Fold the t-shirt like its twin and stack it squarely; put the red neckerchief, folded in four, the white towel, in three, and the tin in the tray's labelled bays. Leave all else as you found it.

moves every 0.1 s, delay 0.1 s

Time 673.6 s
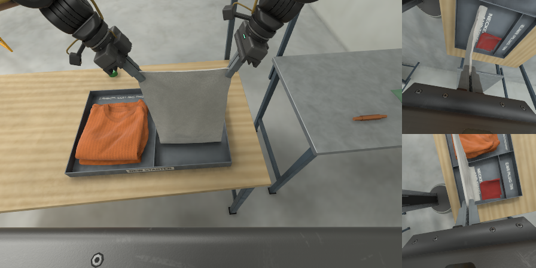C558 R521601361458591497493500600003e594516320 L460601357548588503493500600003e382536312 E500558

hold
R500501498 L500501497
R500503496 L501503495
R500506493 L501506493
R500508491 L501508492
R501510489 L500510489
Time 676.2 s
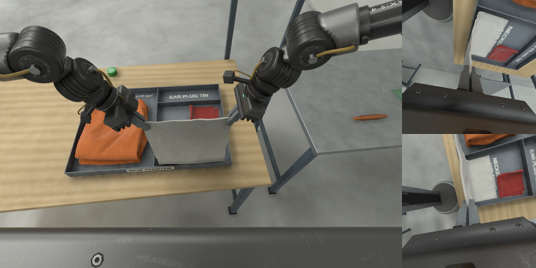C558 R522627337458591496493500600003e601532323 L462627333549587503493501600003e373553307 E500558

R499511514 L499512513
R499511514 L499511514
R499511513 L499511514
R499510513e493506504 L499511514
R500510514e492505504 L499510514
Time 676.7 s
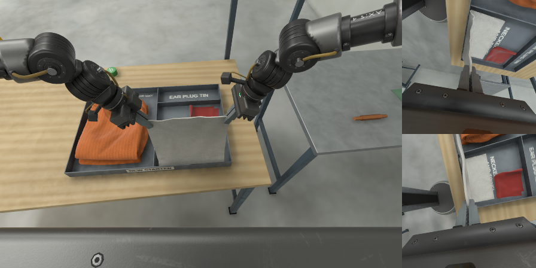C558 R521634344458591496493501600003e598536325 L461634339549587503493501600003e376557308 E500558

R500511514 L499510514
R499511513 L499511513
R499511513e496513503 L499511513
R499510514e497517503 L499511514
R500511514e497515503 L500510514
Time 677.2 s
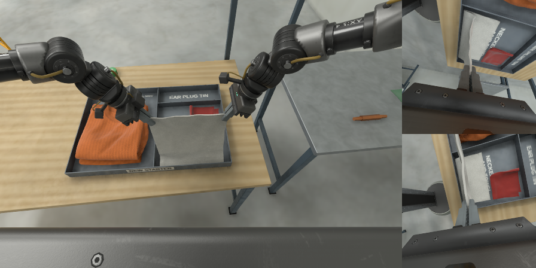C558 R521641352458591496493501600003e595543327 L461641348549587503493501600003e380561311 E500558

R500511514e494511503 L500510513
R499510511 L499510511
R499507509 L499508510
R499505508 L499505508
R500504506 L500504505
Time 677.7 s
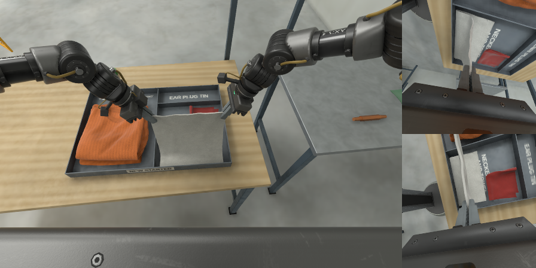C558 R521646357458591496493501600003e592548328 L461646353549587503493501600003e383563313 E500558

L500502503
hold
hold
hold
hold
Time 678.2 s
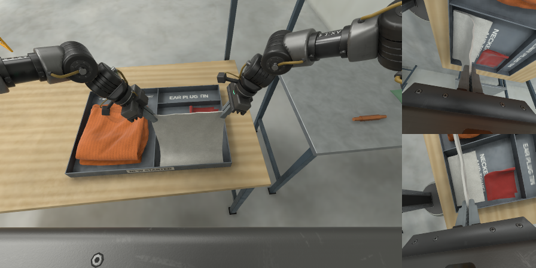C558 R521646359458591497493500600003e592548328 L460646354549587503492501600003e383563313 E500558

hold
R500500500
hold
hold
hold
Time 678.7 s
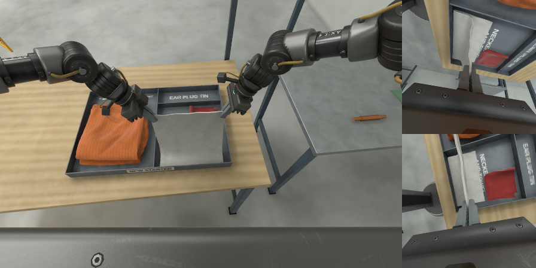C558 R521647359458591497493500600003e592548328 L460646354549587503492501600003e383563313 E500558

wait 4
R500501501 L500501501
R500503503 L500503503
R500506506 L500506506
R500508508 L500508509
R500510510 L500510510
R499511512 L499511511
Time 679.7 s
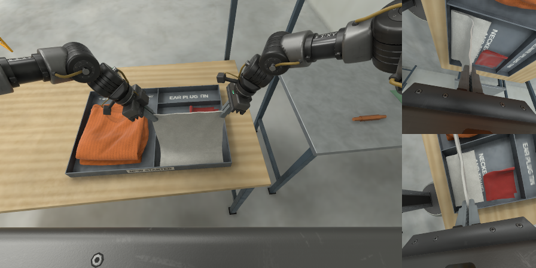C558 R521650362458591496493501600003e589551329 L460650358549587503493501600003e386565315 E500558

R499511512501500500500 L499511512
R499511512 L499511513501500501500
R499511512 L499512512
R500512512 L499512512
R500512512 L499512512
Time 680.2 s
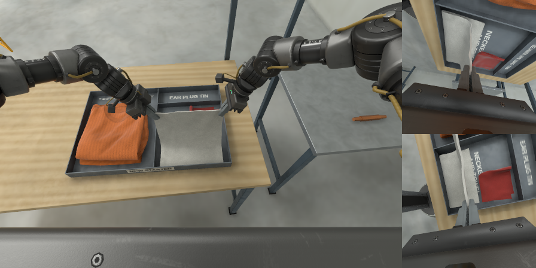C558 R520655368458591497493500600003e584557330 L460655363548588503493500600003e391569317 E500558

R499512513 L499511513
R499512512 L500511512
R500511512 L500511512
R500511512 L500512512
R500512511e488518500 L499512512
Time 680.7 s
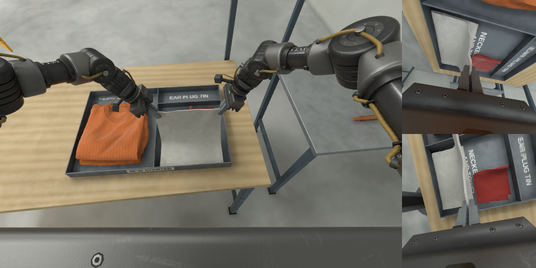C558 R520662374458591497493500600003e577563330 L460661370548588503493500600003e398572320 E500558

R499512511 L499512511
R499512509 L499511509
R500513505 L500512505
R501515499 L500515500501500500500
R500514495501500500500 L500515495
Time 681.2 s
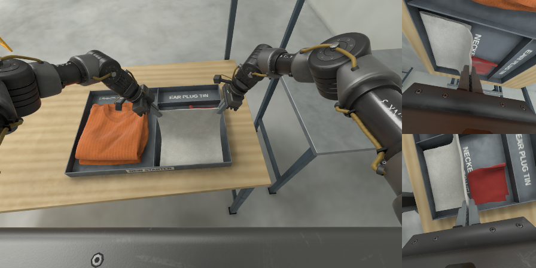C558 R520668378458591497493500600003e571570329 L459667374548588503493500600003e404576321 E500558

R501514492502500500500 L500513493502499500500e495506497
R501512490504500500500 L501512490504499500500
R500510489505499501500 L501511488505500500500
R500510488506500501500 L500510487506500500500
R501509487506500501500 L500509488506500500500
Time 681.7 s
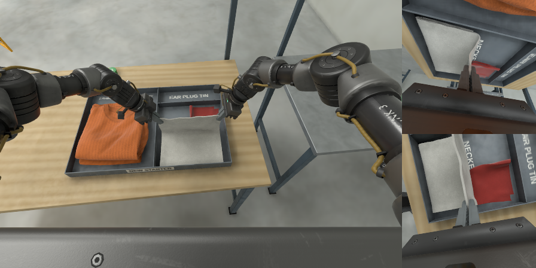C558 R520674374457590502493494600003e577573328 L460674370548587509493494600003e398580317 E500558

R501509487506500500500 L501510487506500500500
R501509488506500500500 L501509487506500500500
R501510487506500501500 L500510487506499501500
R501510487506500501500 L501509488506499501500
R501510487506500500500 L501509487506500500500
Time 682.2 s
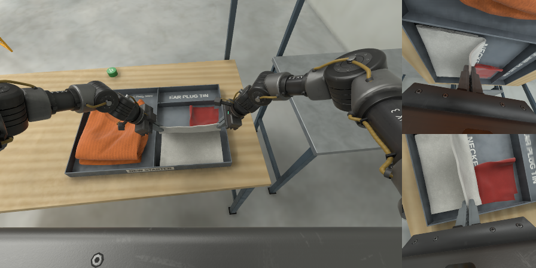C558 R520680367456589513493483598003e585576326 L460680363547586519492483598003e392584312 E500558

R501510487506500500500 L501510487506500500500
R500509488506500501500e513512493 L500510487506500500500
R500509488506500501500e515516491 L500509488506500500500
R501508489506500500500e513514492 L501508489506500500500
R501507490505500500500 L501507491505500501500
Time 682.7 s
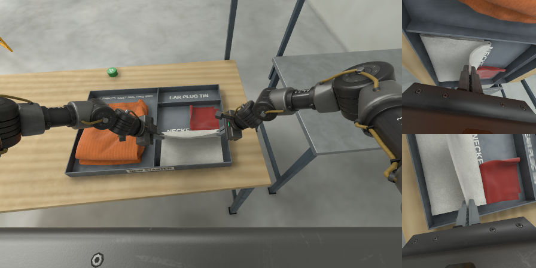C558 R521685361456587522493472596003e592582323 L460685356547584528493473596003e387589307 E500558

R501505493503500501500 L500505493504500501500
R500505494502500500500 L500504495503500500500
R500502497502500500500 L500502497
hold
hold
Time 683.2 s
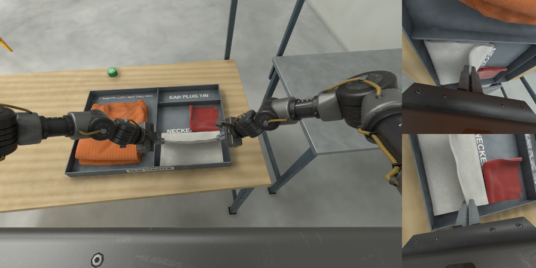C558 R521687358456586526494469595003e594584321 L460686354546583531493469595003e386591305 E500558

hold
hold
hold
R500500501
hold
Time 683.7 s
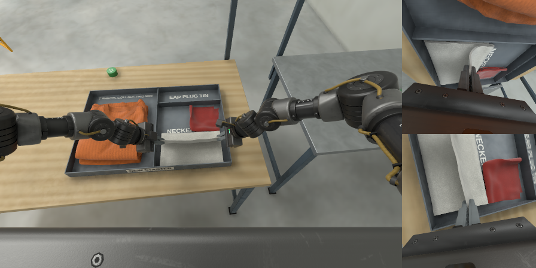C558 R521687358456586526494469595003e593584321 L460686354546583531493469595003e386591305 E500558

hold
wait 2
R500501499 L500501499501500500500
R501502497502500500500 L500502498502500500500
R501503495503500500500 L500504495503500500500
R501504494504500500500 L501505494504500500500
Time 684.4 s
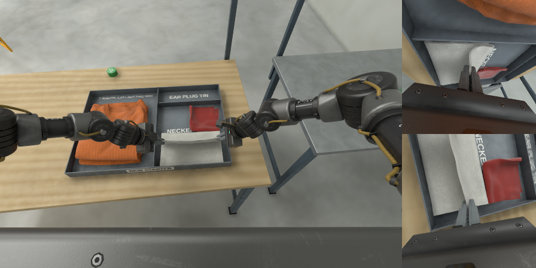C558 R521687358456586527494467594003e594584321 L460687353546583532493467594003e385592304 E500558

R500506493505500501500 L501506493505500501500
R500507491505499501500 L501507492506501501500
R500508491505499500500 L501508491506501500500
R500508491506500500500 L500508491506500500500
R500508491506500501500 L500507491506500500500e499507494
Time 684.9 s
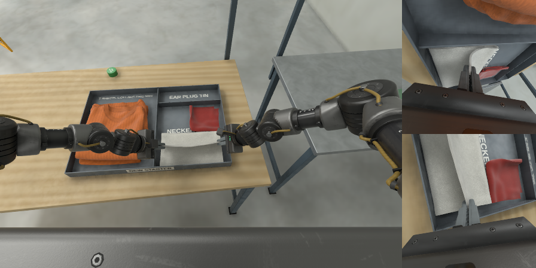C558 R521691353455583534493459591003e596589318 L461691349546580540494458591003e384596300 E500558

R501507491506500501500 L501507491506500500500e499507494
R501507491506500501500 L502507491506500500500e499510492
R501507491506500500500 L501508491505500501500e499511490
R501507491505500500500 L500507491505500500500e499510490
R500507491505500501500 L500507491505500500500
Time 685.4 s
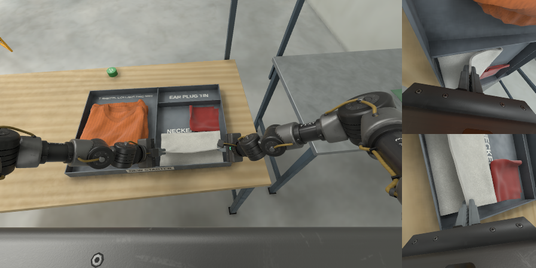C558 R521695349455579541493451587003e598595314 L461695345545576546495451587003e383601296 E500558

R500506492505500501500 L499507492505500500500
R501505492504500500500 L500505494505500500500
R501504494503500500500 L500504495
R500503496502500500500 L501502496502499500500
hold
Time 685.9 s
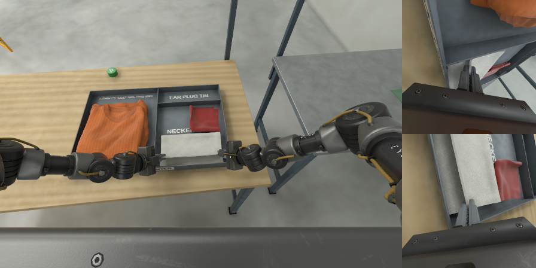C558 R522698345454576547494445583003e599599312 L461698341545573552494445583003e383605293 E500558

R500500500501500500500 L500501499501500500500
R500500500
hold
hold
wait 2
R499500500500500500510 L500499500500500501510
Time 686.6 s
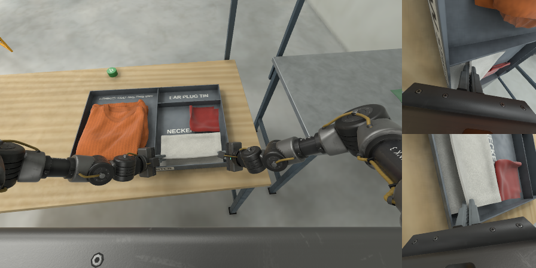C558 R522698345454575547494444583003e599599312 L461698341545572552494444583003e383605292 E500558

R499499500500501500525 L500498500500500501525
R500497501498501500500 L500496501498500500500
R500495501497500500500 L500495501497500499500
R500496502 L500496502497500500500
R500499501499500500500
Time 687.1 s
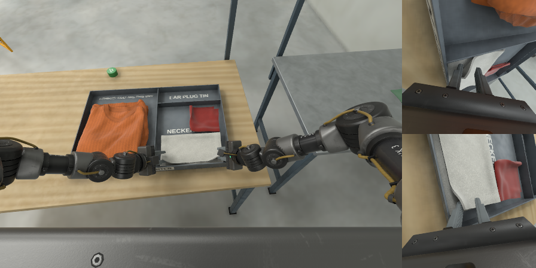C558 R521697346454576545494446584028e599598313 L461696341545574550494447585028e383603294 E500558

L500500500500500500500
L500500499
R502498499 L498498499
R503497500 L497496500
R505495500 L495495500
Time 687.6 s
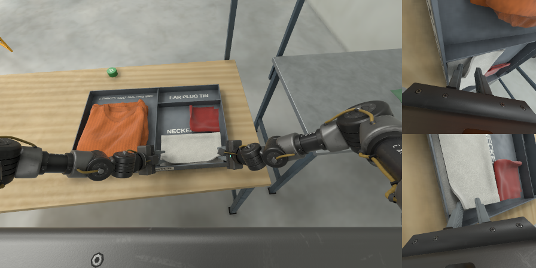C558 R522696346454577545494447585028e599597313 L460695341545574550494447585028e382603294 E500558

R507493500 L493493500
R509491500 L492491499
R510490501 L491490499
R511489500 L489489499
R511489500 L490488499
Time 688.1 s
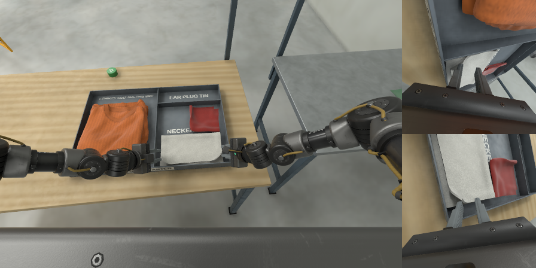C558 R527691346454577545494447585028e605593313 L456691341545574550494447585028e377599292 E500558

R509488500 L491488499
R508487499 L493488498
R507487498 L493487498
R507486498 L494486497
R506487498 L493486497e491488499
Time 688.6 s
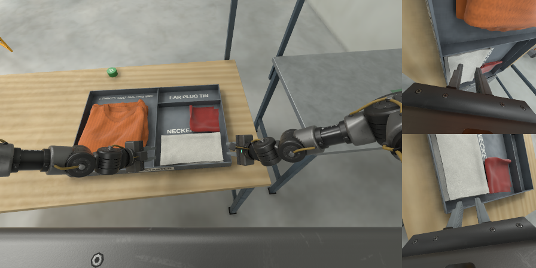C558 R531684345454577545494447585028e610588312 L452684340545574550494447585028e372594290 E500558

R506487498 L494487497
R507486498 L494487497
R507486498 L494487498
R506488498 L495488498
R504490499 L496489498
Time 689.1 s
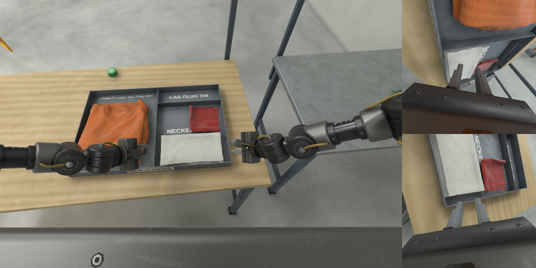C558 R534677344454577545494447585028e615582312 L449677339545574550494447585028e368588289 E500558

R503493499 L497492498
R503495499 L497495499
hold
R501499500 L500499500
hold
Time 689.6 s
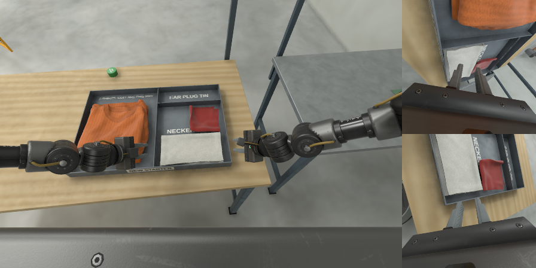C558 R535675344454577545494447585028e617581311 L448675338545574550494447585028e366587288 E500558

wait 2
R501497499499500500500 L498497501500501502500
R503493497498500500500 L496494502500503504505
R505488496496500500500 L494491504500504507500
R507485494495500500500 L492489506501506510509
R510481493495501500500e513486495 L490485507501507512500
